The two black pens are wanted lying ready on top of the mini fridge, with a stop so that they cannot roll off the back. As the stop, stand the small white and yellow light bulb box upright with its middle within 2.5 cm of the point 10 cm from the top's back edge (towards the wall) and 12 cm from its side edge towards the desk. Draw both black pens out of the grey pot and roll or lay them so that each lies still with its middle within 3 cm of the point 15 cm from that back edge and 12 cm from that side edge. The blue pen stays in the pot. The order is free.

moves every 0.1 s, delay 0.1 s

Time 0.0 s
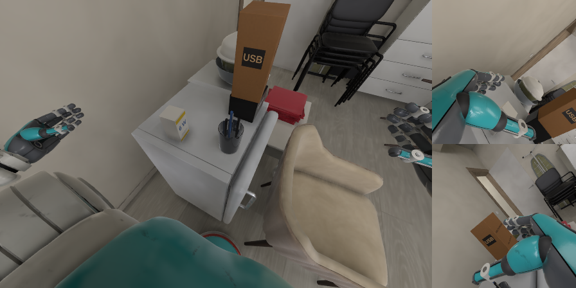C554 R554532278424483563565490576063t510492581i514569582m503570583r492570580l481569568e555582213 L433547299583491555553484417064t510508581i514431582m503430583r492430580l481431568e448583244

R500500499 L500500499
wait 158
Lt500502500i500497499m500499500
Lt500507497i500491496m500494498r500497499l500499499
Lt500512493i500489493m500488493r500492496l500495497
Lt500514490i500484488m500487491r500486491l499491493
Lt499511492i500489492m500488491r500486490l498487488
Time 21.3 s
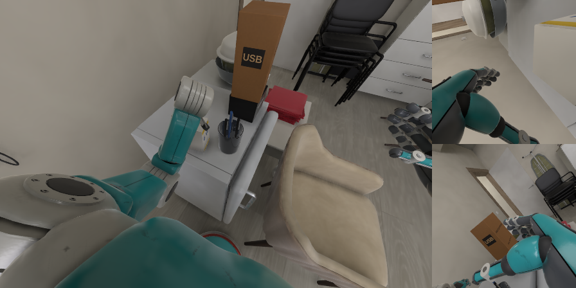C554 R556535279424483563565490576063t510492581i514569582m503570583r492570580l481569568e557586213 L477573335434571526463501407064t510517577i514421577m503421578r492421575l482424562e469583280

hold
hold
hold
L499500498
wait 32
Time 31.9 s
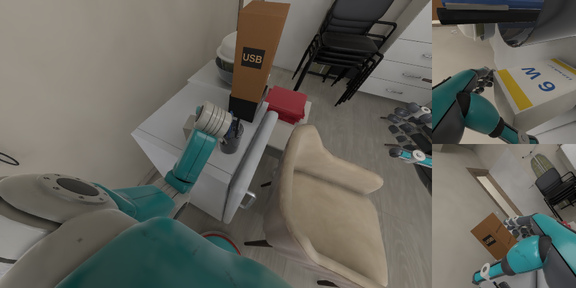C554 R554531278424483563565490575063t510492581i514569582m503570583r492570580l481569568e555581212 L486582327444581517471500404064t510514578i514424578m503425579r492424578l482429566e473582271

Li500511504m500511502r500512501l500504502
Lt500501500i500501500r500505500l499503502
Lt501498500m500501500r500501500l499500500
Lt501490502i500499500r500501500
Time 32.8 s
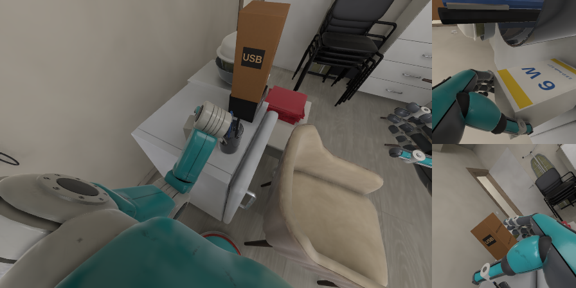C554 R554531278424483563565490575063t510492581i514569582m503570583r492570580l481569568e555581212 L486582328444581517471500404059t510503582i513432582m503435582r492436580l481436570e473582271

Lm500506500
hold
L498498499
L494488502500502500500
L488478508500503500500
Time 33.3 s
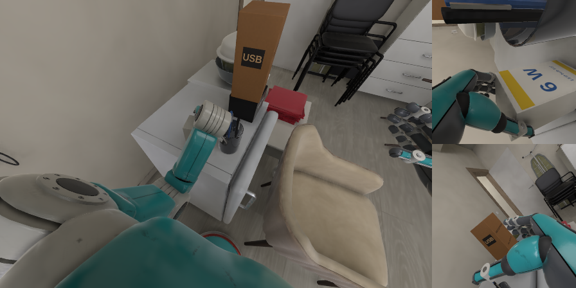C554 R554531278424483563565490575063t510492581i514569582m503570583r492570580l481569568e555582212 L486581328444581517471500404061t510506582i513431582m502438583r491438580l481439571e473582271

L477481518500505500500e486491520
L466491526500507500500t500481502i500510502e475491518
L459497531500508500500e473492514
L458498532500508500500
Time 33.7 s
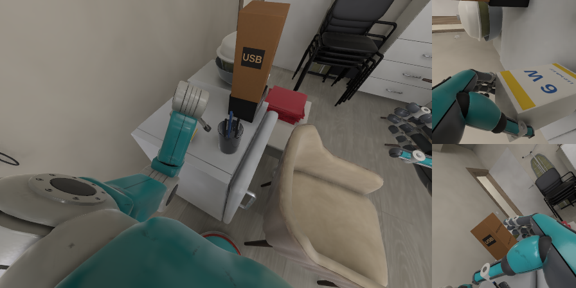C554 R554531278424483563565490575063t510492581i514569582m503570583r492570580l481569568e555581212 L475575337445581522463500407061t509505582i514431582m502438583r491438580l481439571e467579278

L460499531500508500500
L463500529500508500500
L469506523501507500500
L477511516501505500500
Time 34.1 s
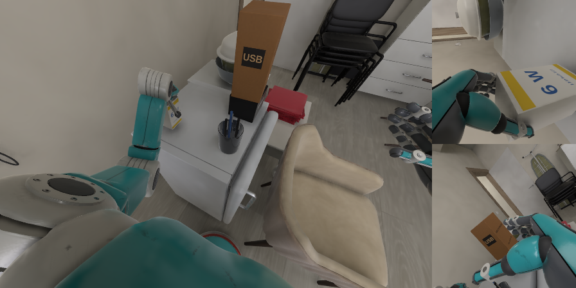C554 R556535279424483563565490576063t510492581i514569582m503570583r492570580l481569568e558586213 L461580351448581527453500412061t509505582i514431582m502438583r491438580l481439571e459579283

L487515508
L495515503
L499509500
hold
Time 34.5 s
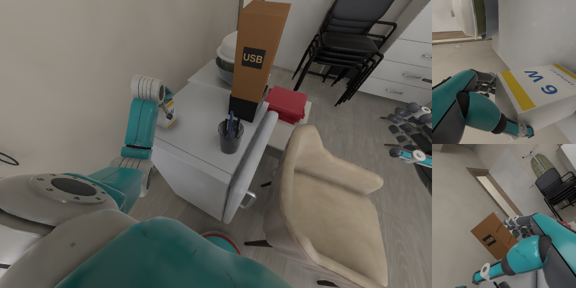C554 R556535278424483563565490576063t510492581i514569582m503570583r492570580l481569568e558586213 L456586354449581530450500413061t508506581i514431582m502438583r491438580l481439571e456579282

L501501498t503482503i500509502m501504500
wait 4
Lt504480503i499508502m500503500
hold
hold
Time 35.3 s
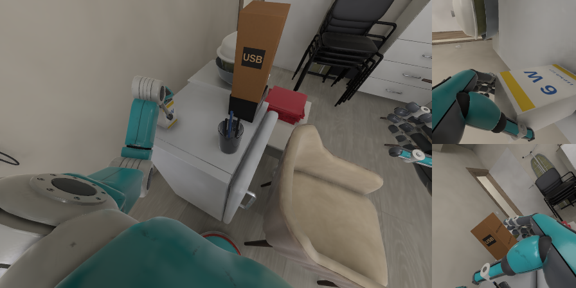C554 R556535279424483563565490576063t510492581i514569582m503570583r492570580l481569568e558586214 L456586355449581530450501413063t508507581i513431582m502438583r491438580l481439571e456579283

hold
L500501499500501500500
hold
hold
hold
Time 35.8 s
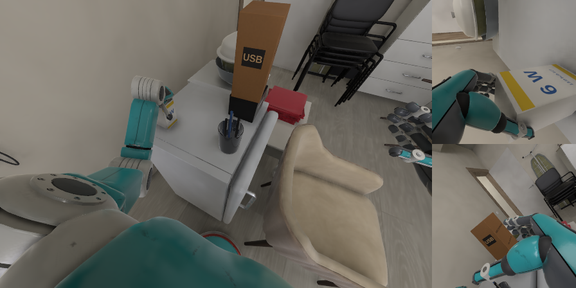C554 R554531278424483563565490576063t510492581i514569582m503570583r492570580l481569568e555582213 L453582354450581530449500414063t509507581i513431582m502438583r491438580l481439571e453575282

hold
hold
hold
hold
hold
hold
hold
Lt503481503i501508502
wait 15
Lt503479503i501507502
hold
hold
hold
L501500499499500498500
L501499500498500496500
L501501500498500495500
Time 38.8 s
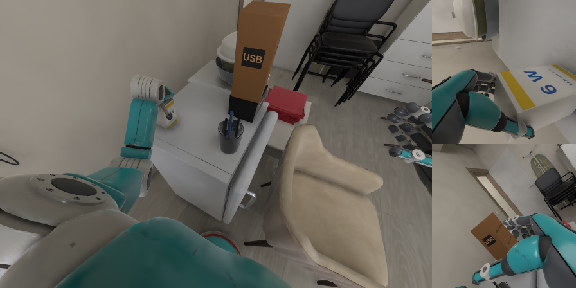C554 R554531278424483563565490576063t510492581i514569582m503570583r492570580l481569568e555582213 L453582354451582530449501414062t510506582i514430582m502438583r491438580l481439571e453575282

L501502499498499496500
hold
L501501499499500499500
hold
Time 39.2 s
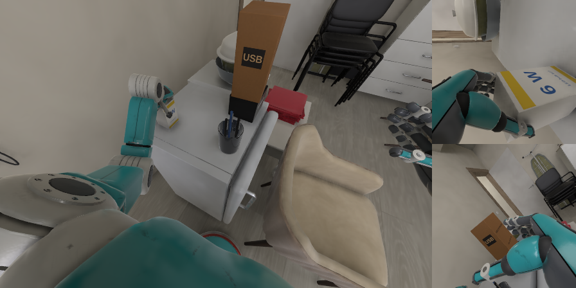C554 R556535279424483563565490576063t510492581i514569582m503570583r492570580l481569568e558586214 L456586355455585527450501413062t510506582i514430582m502437583r491437580l481439571e456578284

hold
hold
L500499499
Lt501481502i499507502m501505499r500503501
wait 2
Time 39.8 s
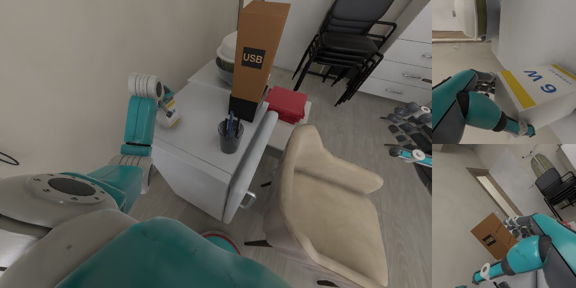C554 R556535279424483563565490576063t510492581i514569582m503570583r492570580l481569568e558586214 L457586355455585527450501414061t511505582i514430582m502437583r491437580l481439571e456578284

Lt499483502i500509503
Lt499489502i500506502m501504500r500502500
Lt500498500i500501500m500501500r500501500
Lt500501500i500498499m500498500r500498500l500498500
Lt500502500i500496498m500496500r500496500
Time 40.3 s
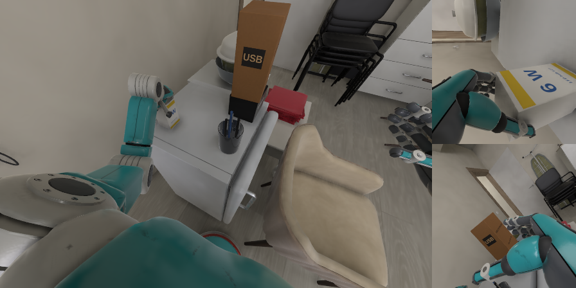C554 R556535279424483563565490576063t510492581i514569582m503570583r492570580l481569568e558586213 L457586355455585527450501414063t511506581i513429582m503437583r491437581l481439571e456578283

Lt500502499i500495497m500495500r500495500l500497499
Ll500497499
Li500497498
Li500498498
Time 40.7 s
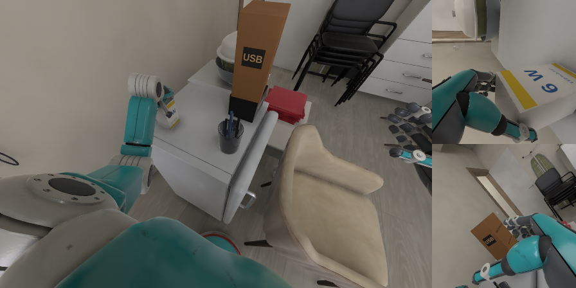C554 R556535279424483563565490576063t510492581i514569582m503570583r492570580l481569568e558586213 L457586355455585527450501414064t511509581i513427580m503432583r491433581l481436570e456578283

L502496498t500503498i500498498m500493497r500494497l500490494
L508486494i501499499m500494498l500491494
L515476490t499503499m500495498r501495498
L518469488
L516470489r500499500
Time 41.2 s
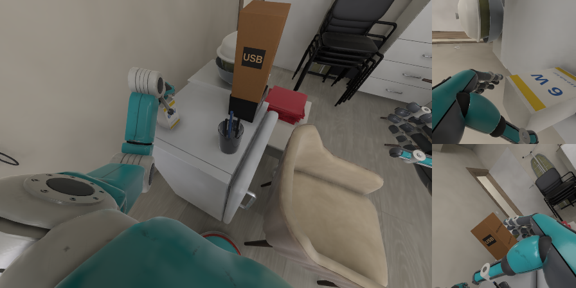C554 R556535279424483563565490576063t510492581i514569582m503570583r492570580l481569568e558586213 L460581353455585527450501414064t511512579i514428581m502426581r491427578l481428565e457577285

L509481493
hold
L500499499
hold
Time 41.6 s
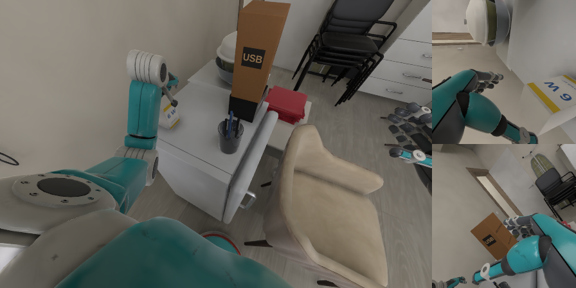C554 R556535279424483563565490576063t510492581i514569582m503570583r492570580l481569568e558586213 L464573350455585527450501414064t510512579i514428581m502426580r491426578l481427565e458576287

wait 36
Lt500499500i500499499r500501500
Lt500498501i501500500m501501501r500513501l500505503
Lt500497502i502501501m501503502r501538492l502526505
Lt500496502i502501501m501504502r502544476l504543492
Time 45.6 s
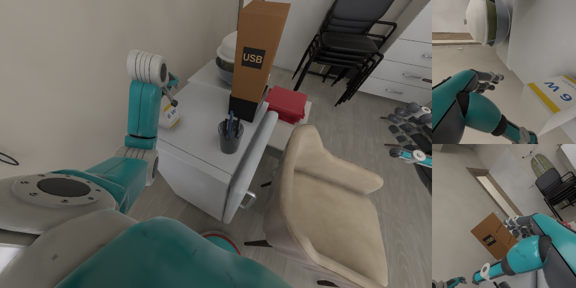C554 R556535279424483563565490576063t510492581i514569582m503570583r492570580l481569568e558586213 L464573350455585527450501414064t510511580i514429582m503426581r491434579l482431567e459576287

Lr502531466l504539473
Lm501502501r501511474l502520472
Ll501504483
Lr500500496
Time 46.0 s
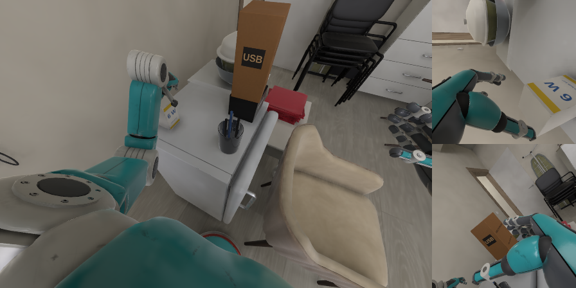C554 R556535279424483563565490576063t510492581i514569582m503570583r492570580l481569568e558586213 L464573350455585527450501414064t510508581i516431582m504430583r493473546l486474544e459576287

Ll501500498
L504498496501504500500t500487501i500510500m500511500l500500497
L512497492501511501500t500486501i500511500m500512500l500500498
L518496488502516501500t500488500i500511500m500511500
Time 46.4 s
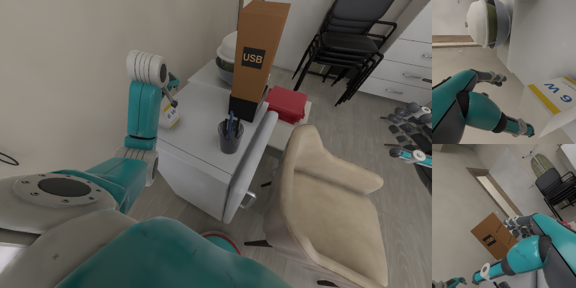C554 R556535279424483563565490576063t510492581i514569582m503570583r492570580l481569568e558586213 L465573350456585530446501416055t510501583i516437583m504436583r493473544l486474540e458576287

L519497487503518501500t500491500i500510500m500512500
L519497487503518501500t500497500i500506500m500507500
L519497487503518501500t500492499i500505499m500505499r500500499l500500499
L520497487504518501500t500496500i500503500m500504500r500500499l501500500
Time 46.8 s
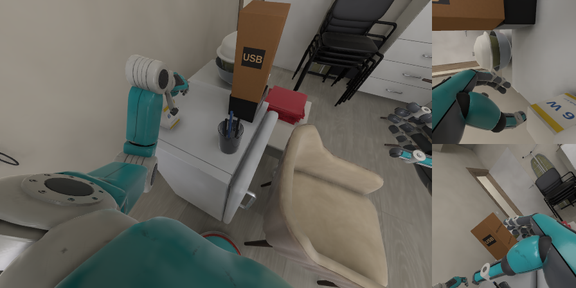C554 R556535279424483563565490576063t510492581i514569582m503570583r492570580l481569568e558586213 L474571345464583543426503433033t510491582i516448583m504448583r493473544l486474540e458578285

L520497487504518502500t500496500i500504500m500504500r500501500
L519497487503519502500t500497500i500502500r500500501
L519497488503519502500t500499500i500502500
L519497488503518502500e504501500
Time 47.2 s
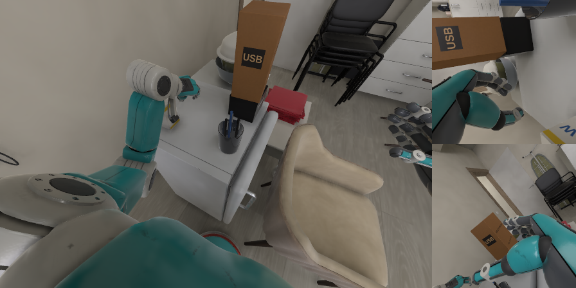C554 R556535279424483563565490576063t510492581i514569582m503570583r492570580l481569568e558586213 L483570340476579556411504455024t510486582i516452583m504452583r493474544l486474539e457579283

L520496487502518502500
L520496487501519502500
L520496488501519502500
L520495488500518502500
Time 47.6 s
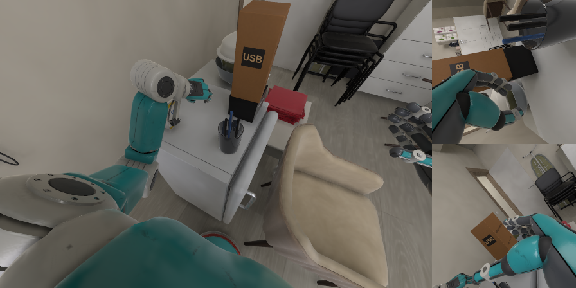C554 R556535279424483563565490576063t510492581i514569582m503570583r492570580l481569568e558586213 L492569336489577563402502481023t510486582i516453583m504452583r493474544l486474540e458579283

L520494487499518501500
L521494487499518501500
L521494488498519501500
L520494488498519501500
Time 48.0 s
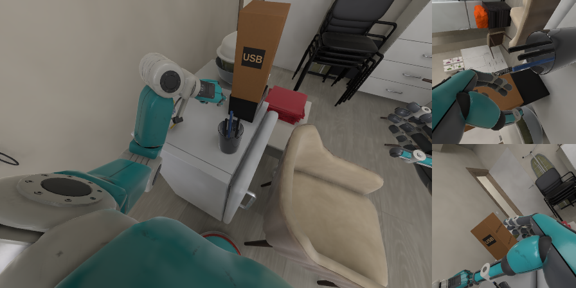C554 R556535279424483563565490576063t510492581i514569582m503570583r492570580l481569568e558586213 L501567331505578563400499508023t510486582i516453583m504452583r493474544l486474540e460577286

L520495488498518501500
L520496488497518500500
L519497489497519500500
L519500489498519500500e505493507
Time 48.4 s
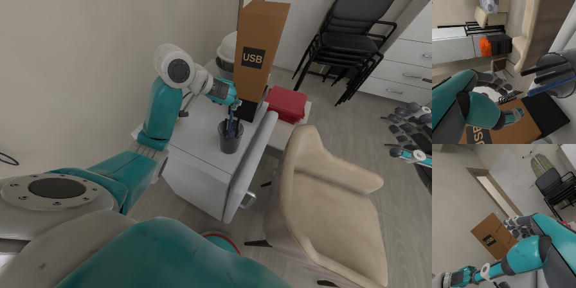C554 R556535279424483563565490576063t510492581i514569582m503570583r492570580l481569568e558586213 L510565326520580556406499535023t510486582i516453583m504452583r493474544l486474540e463575290

L518505490499518500500
L513505492499515499500
L506503495
L501500497500502500500
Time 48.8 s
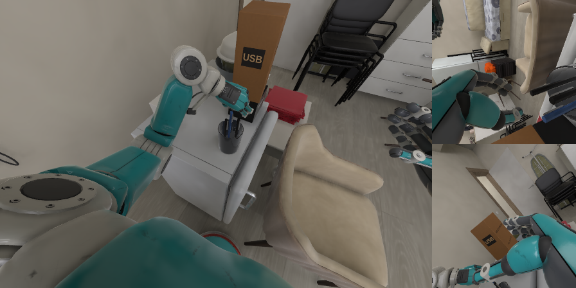C554 R556535279424483563565490576063t510492581i514569582m503570583r492570580l481569568e557586213 L517567323533581548417500556023t510486582i516453583m504452583r493474544l486474540e465573291

hold
hold
hold
hold
L500500499
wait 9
L499512501
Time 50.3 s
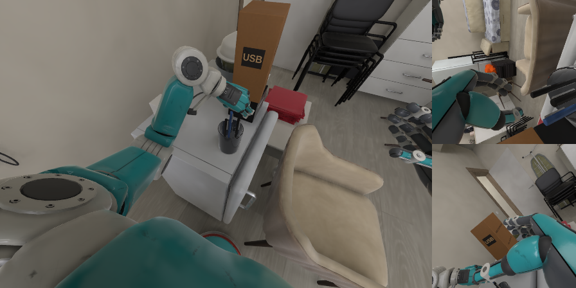C554 R556535279424483563565490576063t510492581i514569582m503570583r492570580l481569568e557586213 L517567322533581548417500556023t510486582i516453583m504452583r493474544l486474540e466573291

L499524502
L499526501
L499521500
L499512499
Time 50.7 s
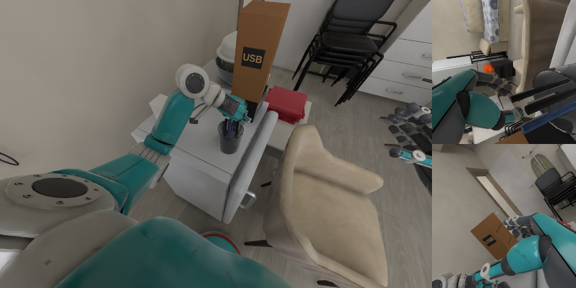C554 R556535279424483563565490576063t510492581i514569582m503570583r492570580l481569568e558586213 L517576323533581548417500556023t510486582i516453583m504452583r493474544l486474540e464576288

L499504499
hold
Lt500495500i500505500m500505500
hold
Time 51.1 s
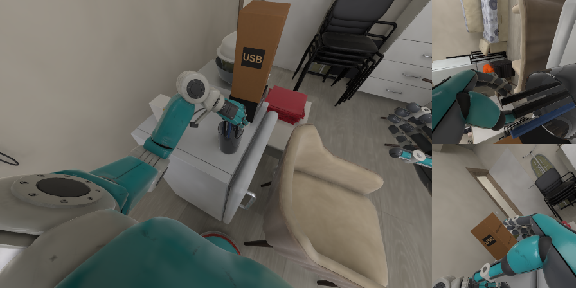C554 R556535279424483563565490576063t510492581i514569582m503570583r492570580l481569568e558586213 L517578323533581548417500556023t510486582i516453583m504453583r493474544l486474540e463577287

Lt500495500i500505500m500505500
Lt500495500i500505500m500505500
Lt500495500i500505500m500505500
Lt500495500i500506500m500505500
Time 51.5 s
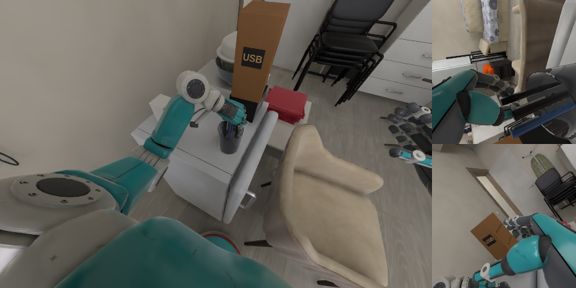C554 R556535279424483563565490576063t510492581i514569582m503570583r492570580l481569568e558586213 L517578323533581548417500556010t510479582i516460583m504459583r493474544l486474540e463577287

Lt500495500i500506500m500505500
Lt500498500i500506500m500506500
Lt501494498i499502499m500503499r500500499l500500499
L500500499t501492497i499501499m499502498r500500498
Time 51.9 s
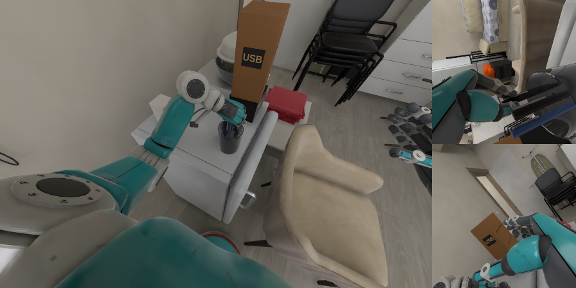C554 R556535279424483563565490576063t510492581i514569582m503570583r492570580l481569568e558586213 L517578323533581548417500556004t510478583i516465583m505464584r493473544l486474540e463577287

Li499499499l500500498
Li500499499r500500498
Li500499499m500503498
hold
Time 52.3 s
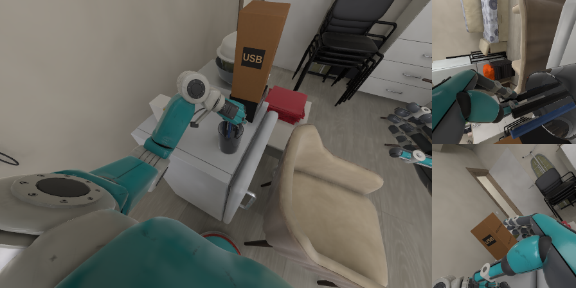C554 R556535279424483563565490576063t510492581i514569582m503570583r492570580l481569568e558586213 L517578323533581548417500556002t510476582i515466583m504462583r494474542l486474538e463577287

hold
L499487499
L499473499
L500461499
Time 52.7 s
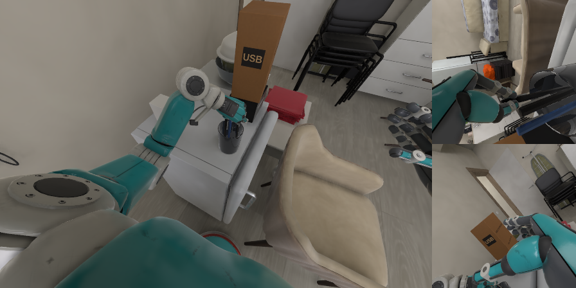C554 R556535279424483563565490576063t510492581i514569582m503570583r492570580l481569568e558586213 L517574323533581548417500556002t510476582i515466583m504462583r494474541l486474537e463576288

L500454499
L501453502502500499500e506472523
L499460508503499497500t500495498i500499499r500499499l500499499e499472519
L490483519506496493500e485487506
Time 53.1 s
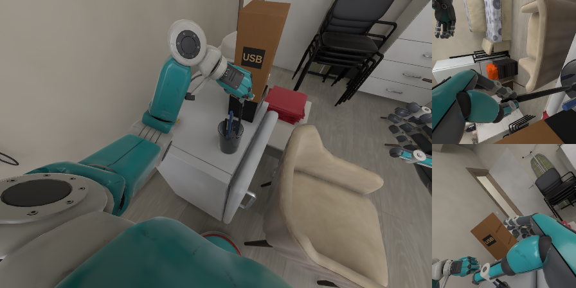C554 R556535279424483563565490576063t510492581i514569582m503570583r492570580l481569568e558586213 L517556324534580550417500556002t510476582i515466583m504462583r494474541l486474537e466567296

L478507527508494490500
L466519527508493492500
L459520522507493494500
L456520517506492497500
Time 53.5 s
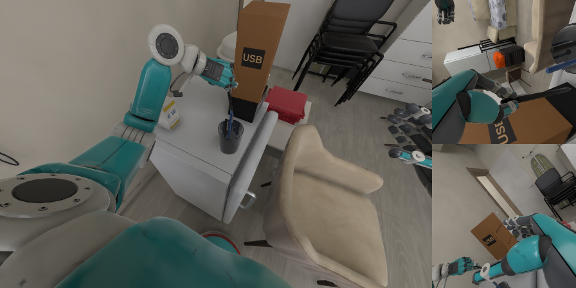C554 R556536278424483563565490576063t510492581i514569582m503570583r492570580l481569568e557586213 L507558335538570560413504549002t510476582i515466583m504463583r494473540l486473537e458567295

L454519514505491499500
L453518513504491500500
L454519512503491500500e485507485
L457520511503490501500
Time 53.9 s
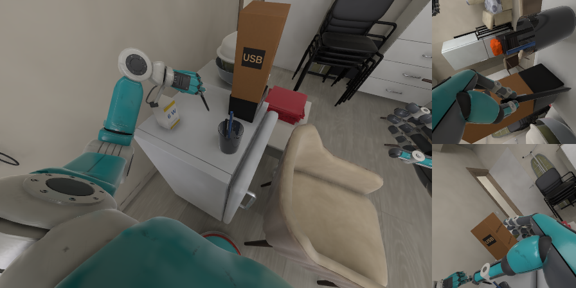C554 R556536279424483563564490576063t510492581i514569582m503570583r492570580l481569568e558586213 L487567342531565569408503538002t510476582i515466583m504463583r494473540l486473537e447571287

L462521510503490502500
L469521508503491502500t499495499i500500499
L477520506503492501500
L488513503
